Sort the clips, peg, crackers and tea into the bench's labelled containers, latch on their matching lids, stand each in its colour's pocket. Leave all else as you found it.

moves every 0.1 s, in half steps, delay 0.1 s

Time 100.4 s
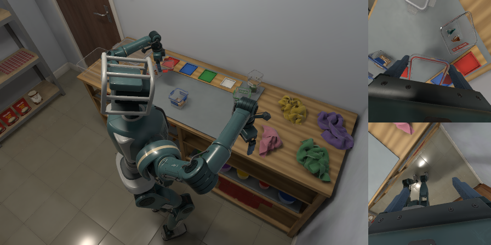C551 R540724398500600501541501409110e497673337 L436774591500600500498500600098e373725550

L456510530500460500500e486502495
L457510532500460500500e487502493
L459512530501462501500e488500495
L459514530501462501500e490500496
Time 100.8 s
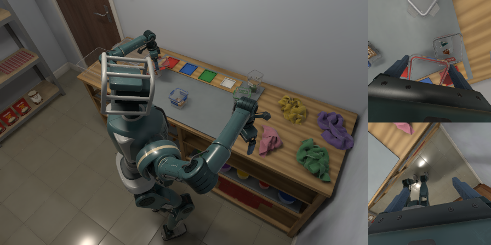C551 R540724398500600501541501409110e497673337 L427776598501600500470501595098e370725549

L457514529500462500500e493500496
L457516529500462500500e493500499
L462518527500464500500e497500497
L471520522500472500500e497500500
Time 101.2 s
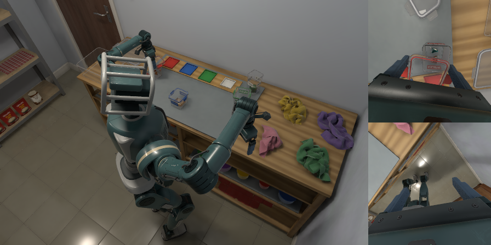C551 R540724398500600501541501409110e497673337 L418779604500600500444500583098e368725548

L479518514500482500500e499500499
L490510507e499500499
Le500500500
L500500500500500500500
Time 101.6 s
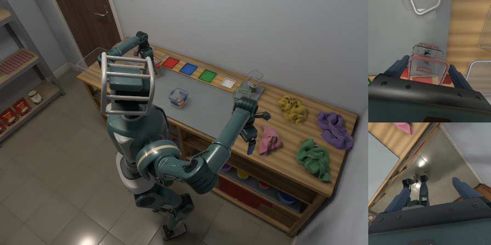C551 R540724398500600501541501409110e497673337 L414783608500600500433500574098e368725548

hold
L500502497503498500500
L497512486507498501500
L493524475513500501500
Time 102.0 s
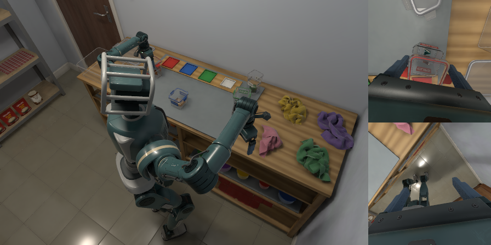C551 R540724398500600501541501409110e497673337 L414783607500600501432499573098e368725547

L493532475511500500500
L496534483508500500500
L500526494504500498500
L501516499
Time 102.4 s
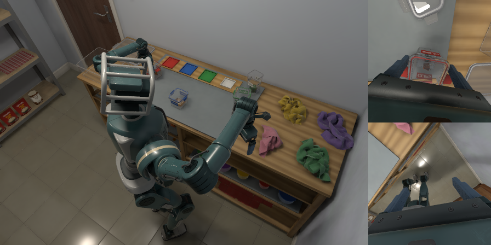C551 R540724398500600501541501409110e497673337 L412790603500600509432494573098e362725543

L500508500
L500506500
L500504503
L500502506
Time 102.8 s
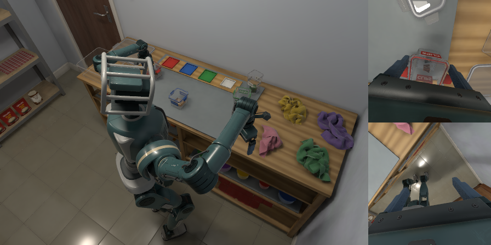C551 R540724398500600501541501409110e497673337 L412792603501600509432494573098e362725543

L499502507
L500502508
L500504506496500502500
L502506504492500500500
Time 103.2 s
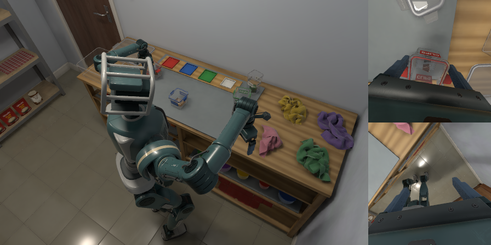C551 R540724398500600501541501409110e497673337 L412792604501600508432495573098e363725544

L500506503490500502500
L501506501492500500500
L500508500
L500510497497500500500
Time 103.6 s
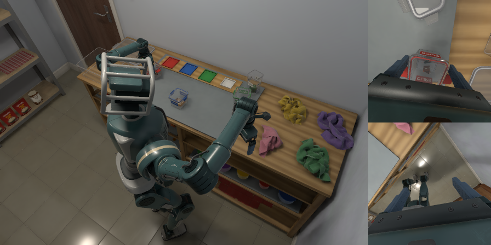C551 R540724398500600501541501409110e497673337 L412792604500600501432499573098e366725546

L500510497
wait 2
L500504497
L500496497
L500490497
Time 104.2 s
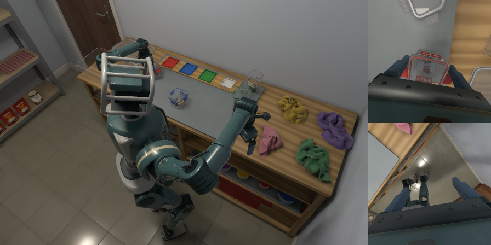C551 R540724398500600501541501409110e497673337 L412792604500600501432499573098e366725546

Re501500499 L500484500e497506497
L500488500
hold
hold
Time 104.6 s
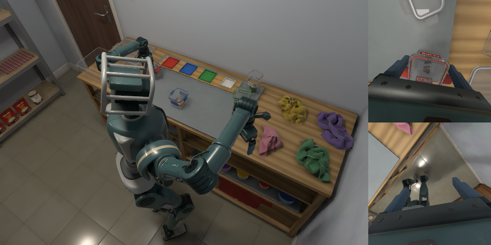C551 R540724398500600501541501409110e497673336 L412790604500600500432500573098e365726546

L500498500
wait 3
L503498500
hold
hold
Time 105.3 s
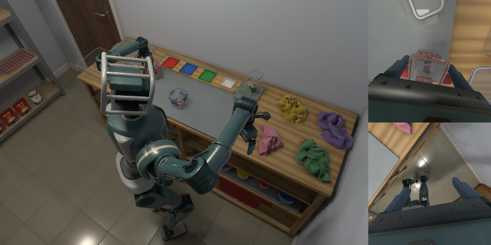C551 R540724398500600501541501409110e497673337 L412790604500600500432500573098e365726546

hold
L500508500
L500516500500500500512
L499514499
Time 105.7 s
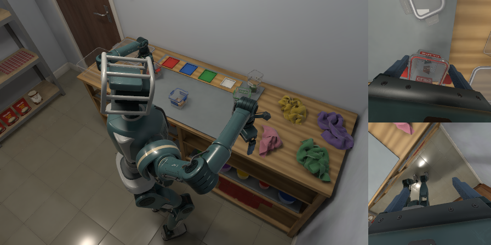C551 R540724398500600501541501409110e497673336 L413791604500600500432500573098e365726546

hold
hold
L500498500
L501486501
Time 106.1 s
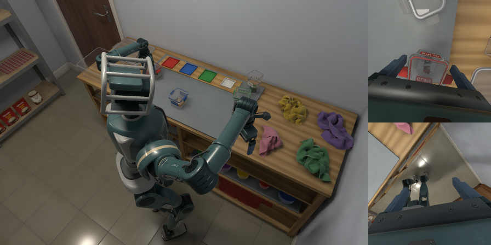C551 R540724398500600501541501409110e497673336 L413792604500600500432500573110e366725546

L503476503
L512478511
L521488522
L528500529499498499500
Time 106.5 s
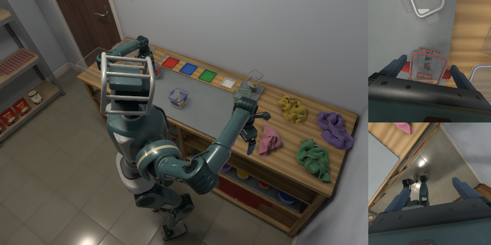C551 R540724398500600501541501409110e497673337 L414788605500600500432500573110e366725546

L527510527497498497500
L518518516498500496500
L506524505498500496500
L501526501497500497500
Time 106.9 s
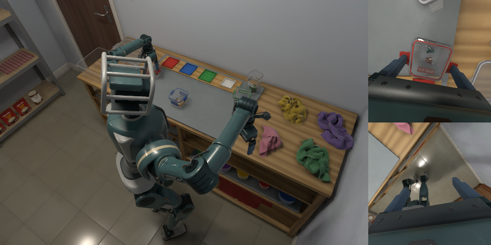C551 R540724398500600501541501409110e497673336 L419791610502600498432502573110e373725550

L500528500499500499460
L500528500501500501460
L500526500504500504490
L497534503507500510490
